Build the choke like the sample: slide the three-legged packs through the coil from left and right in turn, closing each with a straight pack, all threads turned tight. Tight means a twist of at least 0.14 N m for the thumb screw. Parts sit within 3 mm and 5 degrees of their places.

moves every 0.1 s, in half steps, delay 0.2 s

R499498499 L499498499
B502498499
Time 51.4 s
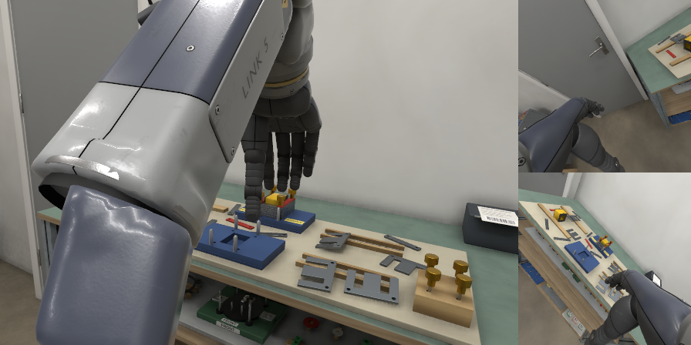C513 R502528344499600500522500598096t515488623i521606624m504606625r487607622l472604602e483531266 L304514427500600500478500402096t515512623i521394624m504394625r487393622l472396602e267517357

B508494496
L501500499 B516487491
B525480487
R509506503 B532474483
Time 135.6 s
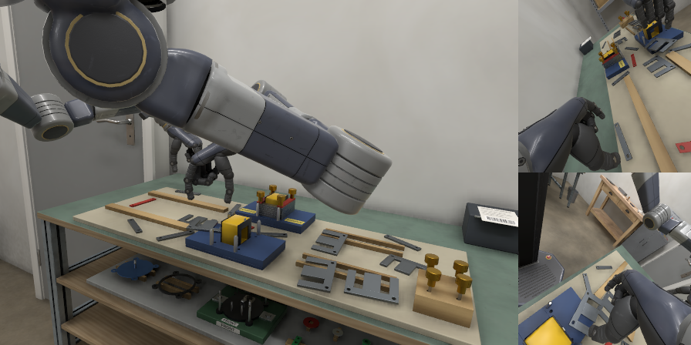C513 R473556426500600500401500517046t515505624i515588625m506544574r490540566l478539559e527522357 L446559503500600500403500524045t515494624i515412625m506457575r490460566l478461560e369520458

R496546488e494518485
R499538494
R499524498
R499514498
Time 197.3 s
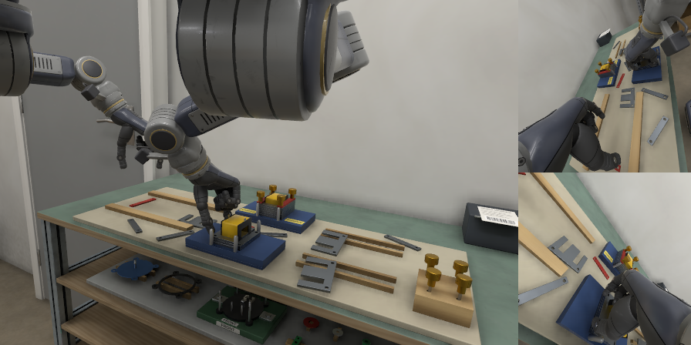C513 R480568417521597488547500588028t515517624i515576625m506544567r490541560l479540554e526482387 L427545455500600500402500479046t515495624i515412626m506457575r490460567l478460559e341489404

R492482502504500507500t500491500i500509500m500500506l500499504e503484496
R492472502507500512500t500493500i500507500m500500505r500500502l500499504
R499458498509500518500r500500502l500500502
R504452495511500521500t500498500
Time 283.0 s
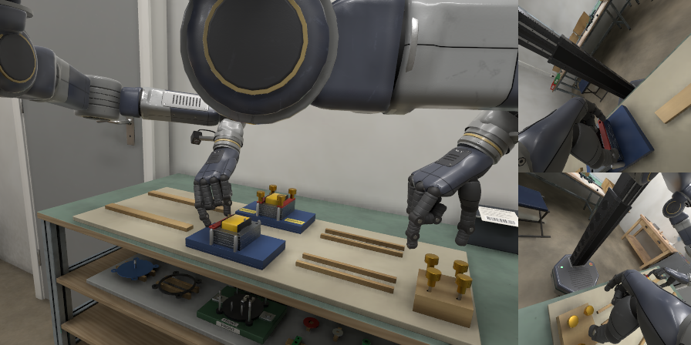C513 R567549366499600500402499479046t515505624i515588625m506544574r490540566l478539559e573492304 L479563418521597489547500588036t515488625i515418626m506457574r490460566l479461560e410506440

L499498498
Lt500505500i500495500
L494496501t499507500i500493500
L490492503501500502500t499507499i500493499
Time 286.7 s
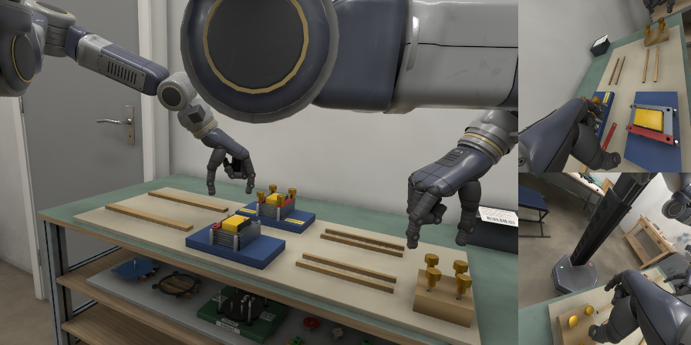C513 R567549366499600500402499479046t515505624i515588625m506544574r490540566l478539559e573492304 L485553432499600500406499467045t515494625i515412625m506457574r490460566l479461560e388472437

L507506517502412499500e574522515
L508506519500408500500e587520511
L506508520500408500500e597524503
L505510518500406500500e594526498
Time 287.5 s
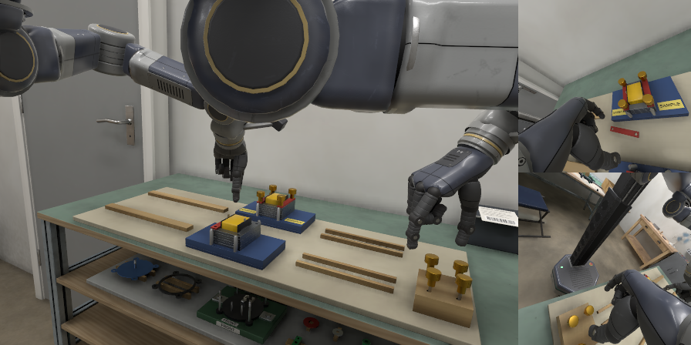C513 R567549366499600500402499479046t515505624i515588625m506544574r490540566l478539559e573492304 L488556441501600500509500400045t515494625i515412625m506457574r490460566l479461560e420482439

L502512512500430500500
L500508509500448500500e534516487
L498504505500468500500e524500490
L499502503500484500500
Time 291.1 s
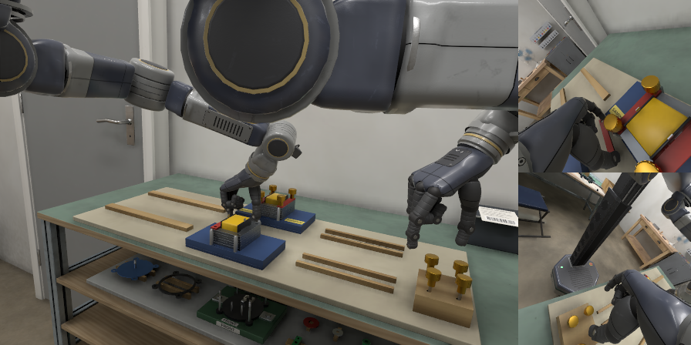C513 R567549366499600500402499479046t515505624i515588625m506544574r490540566l478539559e573492304 L491575446500600501577500436042t516493624i515414625m506457570r490460562l479461556e439498433

L498498496m500500497l500500498
L496492497m500500497r500499497l500499498
L497484499
L498468496500504500500m500499498l500499498
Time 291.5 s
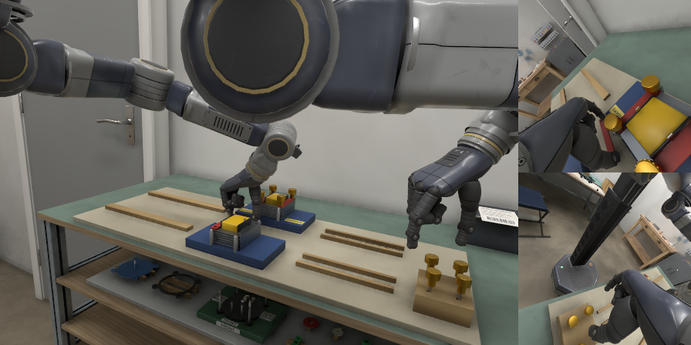C513 R567549367499600500402499479046t515505624i515588625m506544574r490540566l478539559e573492304 L491574446500600500577500436042t516493624i515415625m506457566r491460559l479460554e439498433

L500452487500512500500m500499498r499499498
L504438473500524500500e494458506
L509426457500540500500e495448503
L512430442501556502500t501478498m500499499r500498499l500499499e496448500
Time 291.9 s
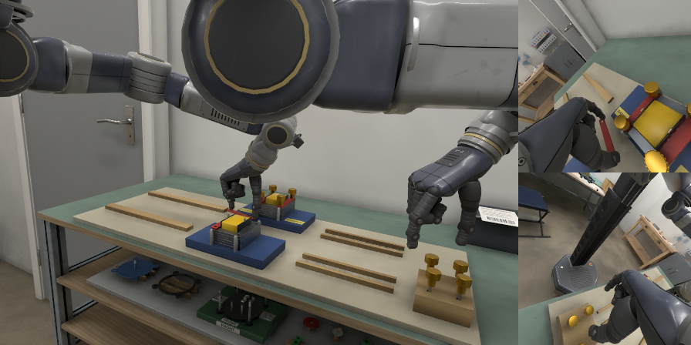C513 R567549366499600500402499479046t515505624i515588625m506544574r490540566l478539559e573492304 L492566444500600500572500431043t515493624i515415625m506456563r490459557l478459551e438494434

L515444431499566503500e495454498
L517460425499572503500e495464498
L518476423499576503500e498472496
L518494423499576503500e502478495
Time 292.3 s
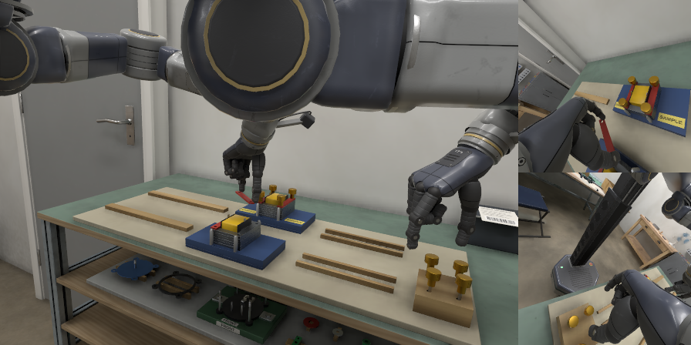C513 R567549366499600500402499479046t515505624i515588625m506544574r490540566l478539559e573492304 L495552431499600501535501406043t515493625i515415625m506455562r490457556l478458551e436483434

L518510423498576501500e503492496
L517522430498568501500e501506502
L513532443498554501500e508512498
L506534460498538501500
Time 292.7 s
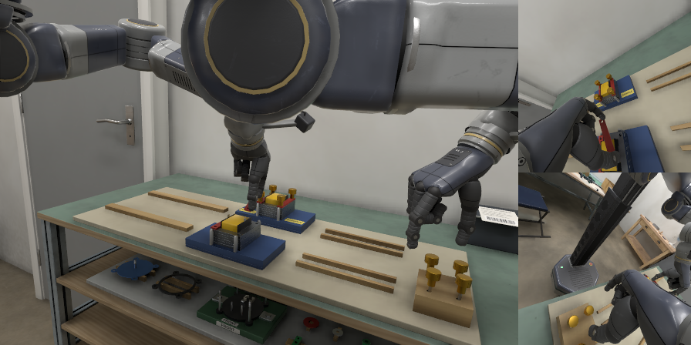C513 R567549366499600500402499479046t515505624i515588625m506544574r490540566l478539559e573492304 L500552414498600501477501403043t515493625i515415625m506455562r490457555l478458550e436478433

L501526477498522501500
L499516489500510500500
hold
hold
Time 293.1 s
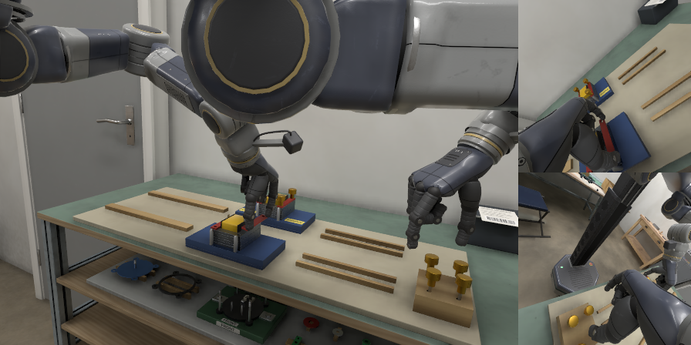C513 R567549366499600500402499479046t515505624i515588625m506544574r490540566l478539559e573492304 L502559406496600501453500412043t515493625i515415625m506455562r490457555l478458550e438481433

L497498499
hold
L497500499
L496502502
L493506504
L489508506
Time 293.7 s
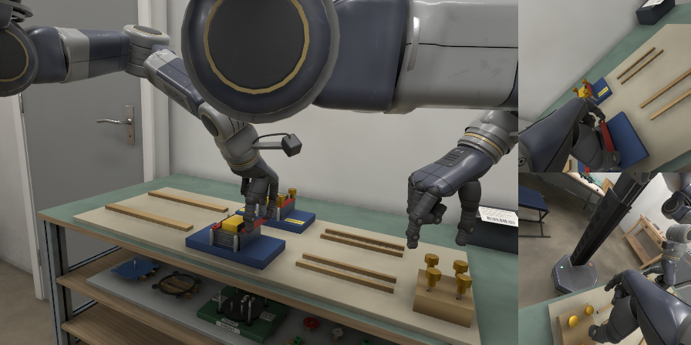C513 R567549366499600500402499479046t515505624i515588625m506544574r490540566l478539559e573492304 L502560406497600502453500412043t515493625i515415625m506455562r490457555l478458550e438481433

L488508507
L488506507499498498500
L490504503
L492502502500500500500
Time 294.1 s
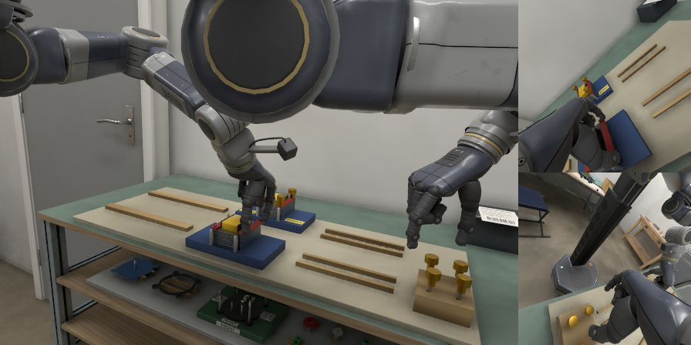C513 R567549366499600500402499479046t515505624i515588625m506544574r490540566l478539559e573492304 L500561408497600502453500412043t515493625i515415625m506455562r490457555l478458550e437482434

Lt501480498i501520498m500501501r500500501l500501501
L497500499t500489500i500510500m500501505r500502504l500500503
Lt500499500i499500500m500501508r500502507l501502504
Lt500503500i500496500m500499508r500502508l501502505
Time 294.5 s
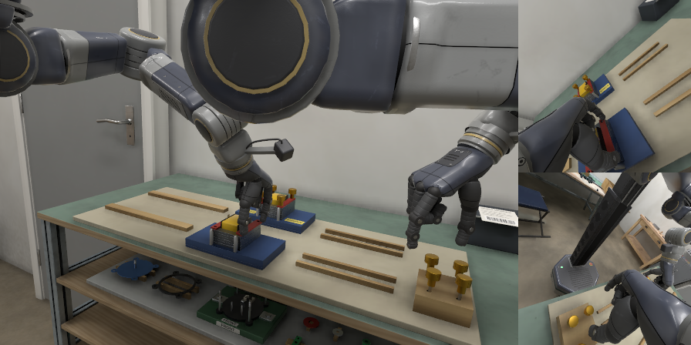C513 R567549366499600500402499479046t515505624i515588625m506544574r490540566l478539559e573492304 L499562408497600501453500411043t515493625i515415625m506455563r490457556l478458551e435483435

Li500495500m500500506
Lm500501504r500501503
Li500497500r500500502l500500502
Li500499500
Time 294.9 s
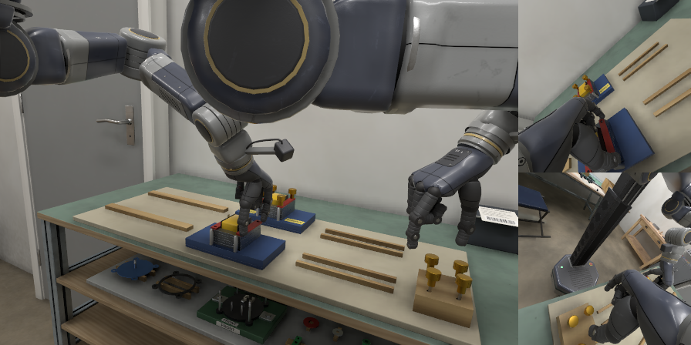C513 R567549366499600500402499479046t515505624i515588625m506544574r490540566l478539559e573492304 L499562408497600501453500411047t515495625i515411626m506456573r490459565l479460556e435483435

Li500501500l500500502
Lt500497500i500503500
Lt500492500i500507500m500500498r500500498l501500500
L499496498t500488500i500511500m500500497r500500497l501500497
L503496496503500505500t500492500i500508500m500500497r500500497
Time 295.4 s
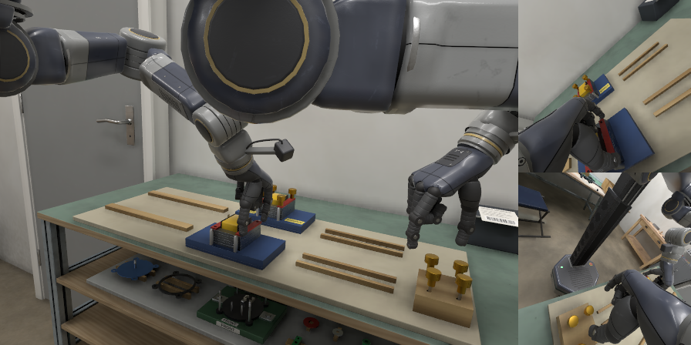C513 R567549366499600500402499479046t515505624i515588625m506544574r490540566l478539559e573492304 L499562408497600501453500411045t515494625i515411626m506457574r490459566l478460559e435483435

L508496494508500516500t500495500i500504500m500500497r500500497e541490479
L511498492511500521500t500497500i500503500m500500497r500500497l500500498e556490468
L513498491512500523500t500498500i500502500m500500497l500499498
L508500494511500517500t500493500i501506500m500500499r500499499l500499499
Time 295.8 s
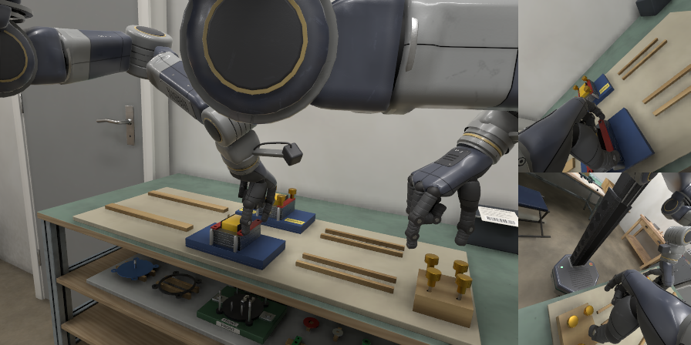C513 R567549367499600500402499479046t515505624i515588625m506544574r490540566l478539559e573492304 L500562407489599505453500411042t515492625i515414625m506457570r490460562l479460556e440482433

L500504496506502508500t500486499i501514500m500499499r500499499
L497504499t501480498i502519499m500499498r500499498l500499499
L496504500500500500500m500500497r500500497l500499498
L496504500t501480498i501520498m500500497r500499497
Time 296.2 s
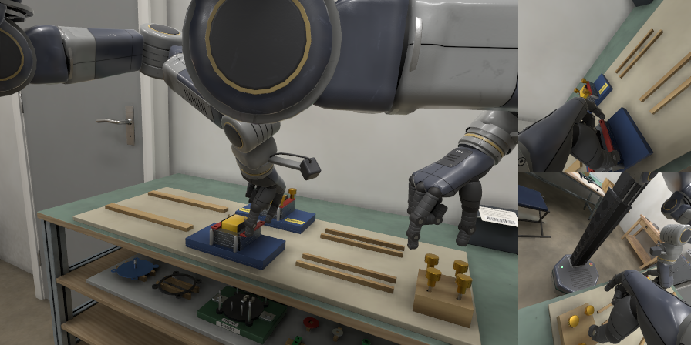C513 R567549366499600500402499479046t515505624i515588625m506544574r490540566l478539559e573492304 L502562406479597512453500412042t515492625i515414626m506456568r490459560l479459554e448482428

L494502501m500500497l500500498
L490500503m500499498r499499498
L488500504
L488500504
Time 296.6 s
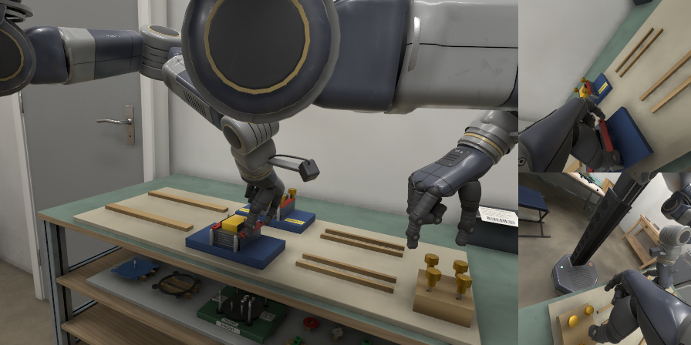C513 R567549366499600500402499479046t515505624i515588625m506544574r490540566l478539559e573492304 L501563407479597511453500412042t515491625i515414626m506456564r490458557l478459552e448482428

hold
L494500501
hold
L497500499t501482498i501518498r500499500
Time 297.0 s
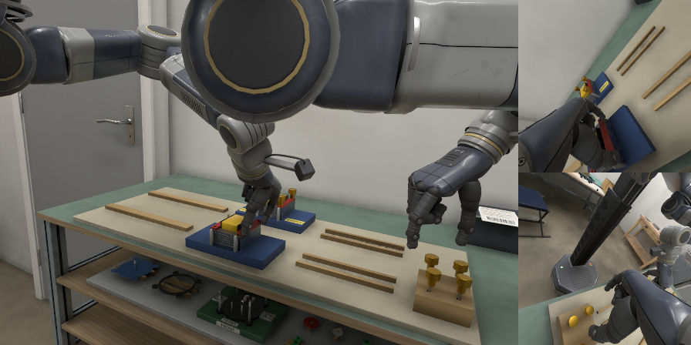C513 R567549366499600500402499479046t515505624i515588625m506544574r490540566l478539559e573492304 L500563407479597511453500412042t515492625i516414626m506455563r490458556l478459551e447482429

L501496497t500490500i500510500m500501505r500502502l500500502
L504488495497500495500t499500500i500501500m500502508r500502507l500501503
L506478494494500489500t499503500i499498500m500500506r500502508l501502505
L503466496493500486500m500500506r500500506e473482514
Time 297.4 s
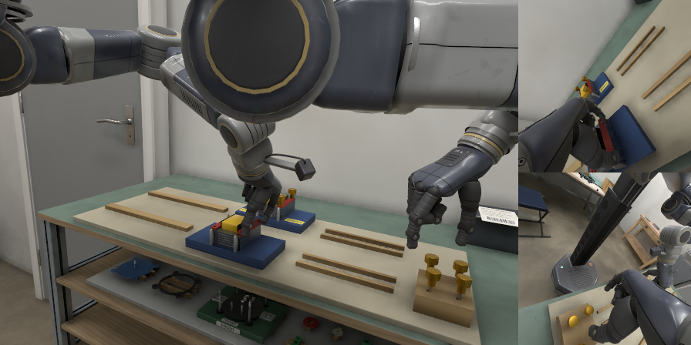C513 R567549367499600500402499479046t515505624i515588625m506544574r490540566l478539559e573492304 L500562407479597511453500412042t515492625i515414626m506456566r490459558l478459552e447482428

L497454499490500481500m500500504r500499503l500500502e458474520
L492454502489500479500r500500502l500500502e450478522
L490462503491500482500e452484521
L490472503493500488500l500500502e463492515
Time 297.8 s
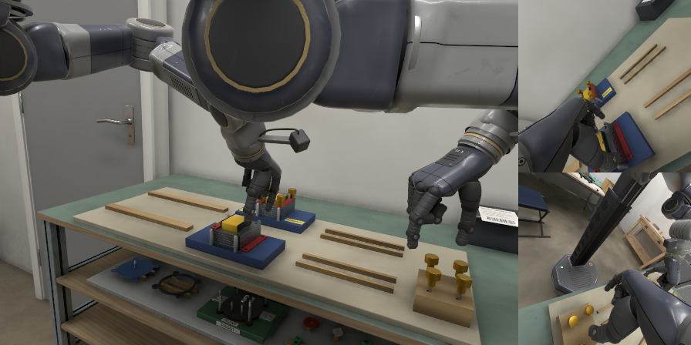C513 R567549366499600500402499479046t515505624i515588625m506544574r490540566l478539559e573492304 L501554407492600505453500412045t515494625i515412626m506457573r490459565l478460557e441478431

L493482504496500493500e477494508
L496490502498500496500l501500501
hold
hold
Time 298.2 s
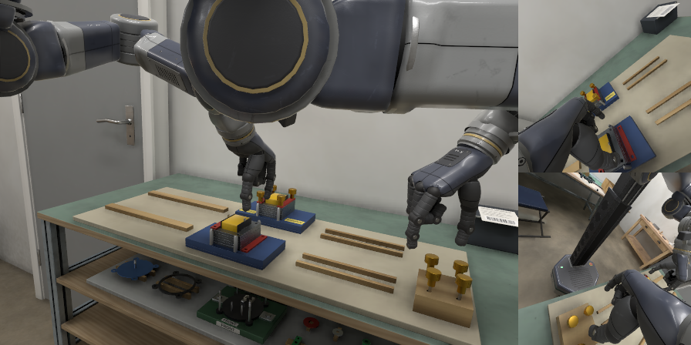C513 R567549366499600500402499479046t515505624i515588625m506544574r490540566l478539559e573492304 L500549407500600500453500412045t515495625i515412626m506457574r490460566l478460559e433476435

hold
L497504499501500502500t500493500i500507500
L497508499504500507500t500490500i500510500
L499516498507500512500t500495500i500505500
L501524497509500518500t501496500i501504500r500500499
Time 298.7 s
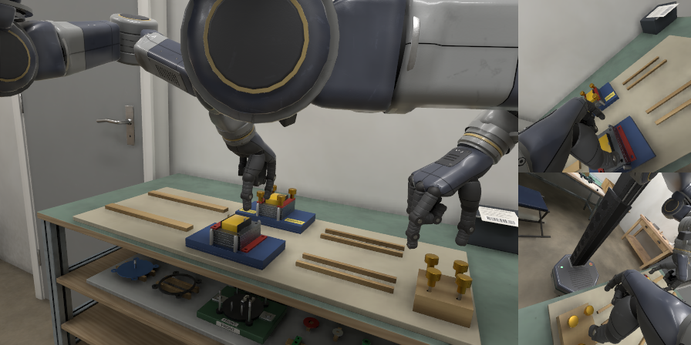C513 R567549366499600500402499479046t515505624i515588625m506544574r490540566l478539559e573492304 L500549407499600501453500412040t515491625i515416626m506457574r490460566l479461559e433476435

L502534495513500525500t500500499i500503500r501500500
L503540496517500527500t500498500r500499500e565512465
L503540496516500526500t500497500i500504500r500499500
L501536497511500521500t501489499i501511498m500500498r500500498l500500498
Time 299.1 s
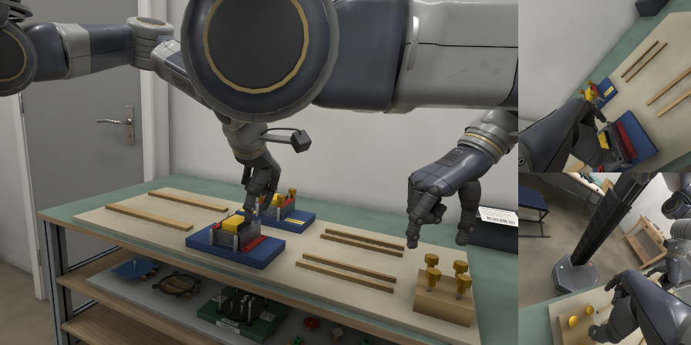C513 R567549366499600500402499479046t515505624i515588625m506544574r490540566l478539559e573492304 L500556407483598509453500412032t515486624i515422626m506457574r490460566l479461559e441478431

L499530498507500514500t500499500i500499500m500500501r500501500l500501500
L499524498504500507500m500500501
L497518499r500500501l500500501
L497516499
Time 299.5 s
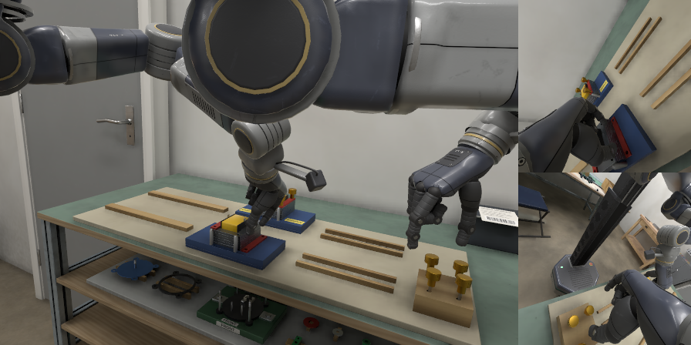C513 R567549366499600500402499479046t515505624i515588625m506544574r490540566l478539559e573492304 L501563407469594516453500412024t515481624i515426625m506457574r490460565l479461559e452482425

L497516499
L499516498
L499512498
L497506499
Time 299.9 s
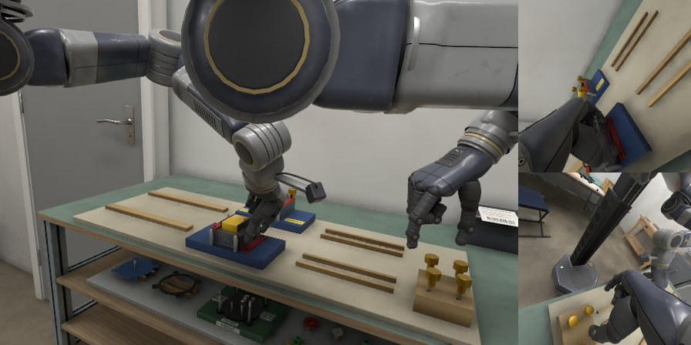C513 R567549366499600500402499479046t515505624i515588625m506544574r490540566l478539559e573492304 L501567407469593516453500412029t515484625i515423626m506457574r490460566l479461559e453485424

L497506499
L497508499e506500494
L497506499
hold
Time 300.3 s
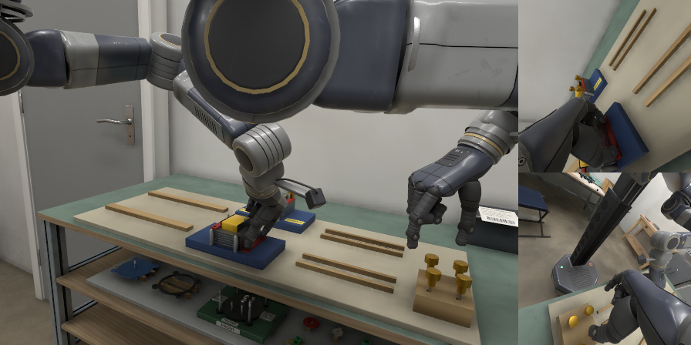C513 R567549366499600500402499479046t515505624i515588625m506544574r490540566l478539559e573492304 L501570407469594516453500412029t515484625i515423626m506457574r490460566l479461559e454486424

L501504497
L506504494t501500500
L510502493i501500500
L509502491
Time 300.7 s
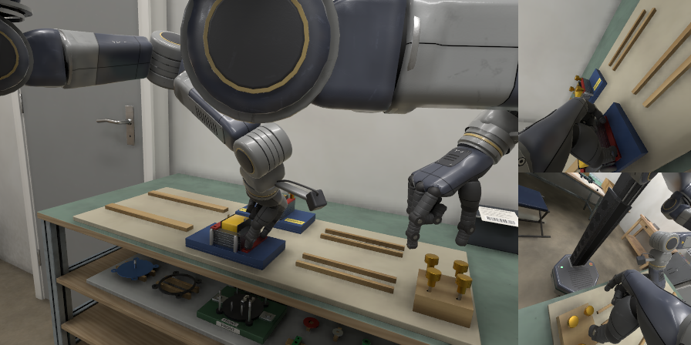C513 R567549366499600500402499479046t515505624i515588625m506544574r490540566l478539559e573492304 L501570407469594517453500412030t514484624i514423626m506457574r490460566l479461559e454486423

L509502491t502499500
L509502491
L509502491i501500500
L507502492t503500500
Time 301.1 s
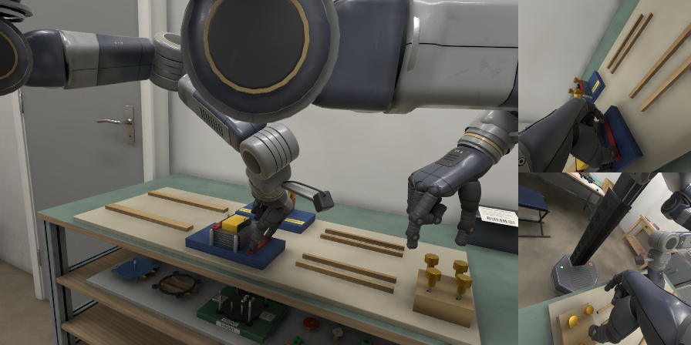C513 R567549366499600500402499479046t515505624i515588625m506544574r490540566l478539559e573492304 L504570405469593517453500412029t514484624i514423625m506457574r490460566l479461559e456487422

L504502495i502500500
Lt503500500
L499498498
L498494496
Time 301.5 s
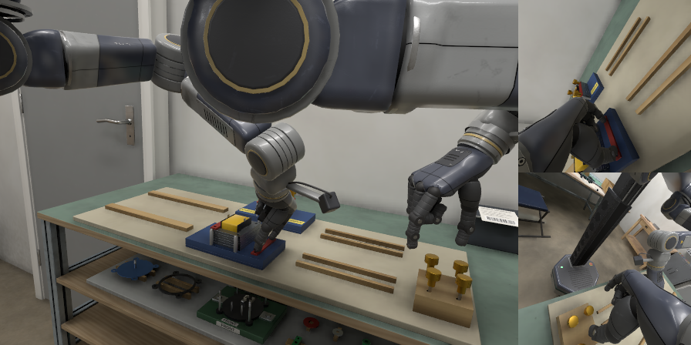C513 R567549366499600500402499479046t515505624i515588625m506544574r490540566l478539559e573492304 L506570405469593517453500412030t515484624i515423625m506457574r490460566l479461559e457487421

L497488499i500501500
L497482499t499505500i499496500
L496474500498500496500t498511500i499489500
L496466500494500489500i499490500e479474516
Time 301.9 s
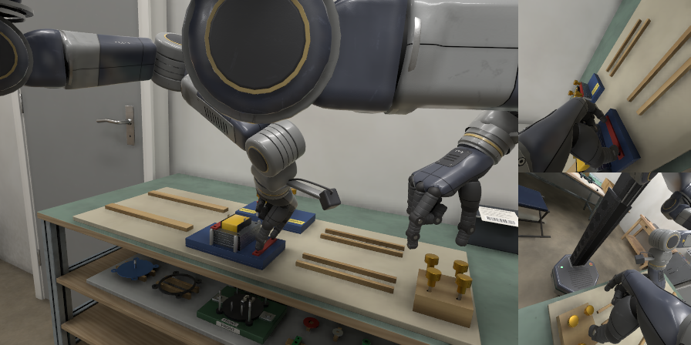C513 R567549366499600500402499479046t515505624i515588625m506544574r490540566l478539559e573492304 L506568404469594516453500412030t517484624i516423625m506457574r490460566l479461559e457487421

L494458501488500477500
L490456503483500468500
L490462503483500468500
L492472502486500473500
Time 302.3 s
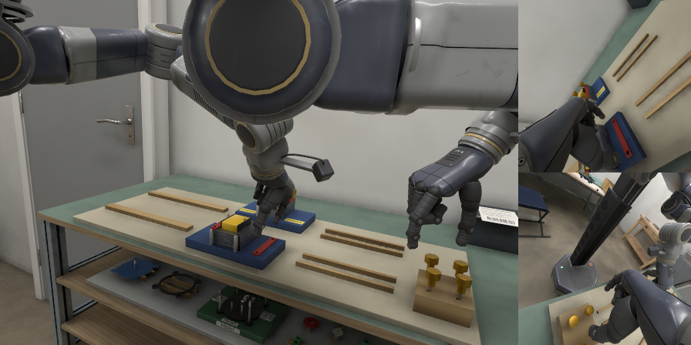C513 R567549366499600500402499479046t515505624i515588625m506544574r490540566l478539559e573492304 L506560404481598510453500412045t515494624i515412625m506457574r490460566l479461559e452482425

L496482500490500481500e463492520
L497490499493500488500
L497494499
L497498499499500498500
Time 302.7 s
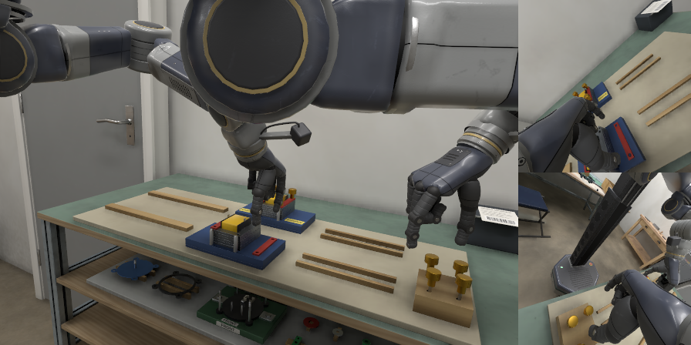C513 R567549367499600500402499479046t515505624i515588625m506544574r490540566l478539559e573492304 L505555405499600501453500412046t515495624i515412625m506457574r490460566l479461559e440479432

hold
hold
L497506499
L499514498
